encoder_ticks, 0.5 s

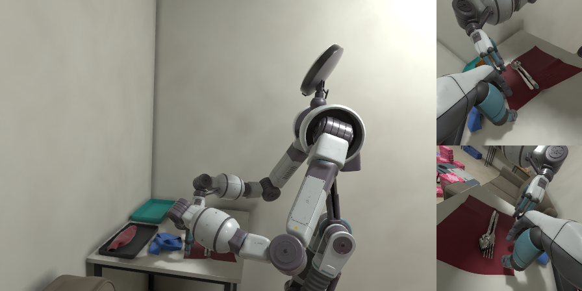R joints 34 22 -35 96 60 -79 -51, 571 -5 52, 0 2 -100, 5 100 2, 39, tips 22 28 153, 30 87 154, 6 89 154. L joints 27 33 -23 97 71 -79 -62, 568 178 49, 0 -5 -100, -10 99 -5, 40, tips 21 -28 153, 30 -88 154, 6 -88 154. Torso joints 554. Base. Camera 266 1400 704, 16 -98 -14, -98 -17 6
2432,2294,1645,3146,2736,1154,1471,39,22,28,153,30,87,154,6,89,154,2353,2424,1788,3154,2860,1143,1348,40,21,-28,153,30,-88,154,6,-88,154,554,0,0,2048

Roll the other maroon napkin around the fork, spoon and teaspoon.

2450,2290,1639,3109,2760,1146,1422,40,22,28,153,30,88,154,6,88,154,2354,2414,1783,3147,2848,1153,1357,40,22,-29,153,30,-88,154,6,-88,154,554,0,0,2048
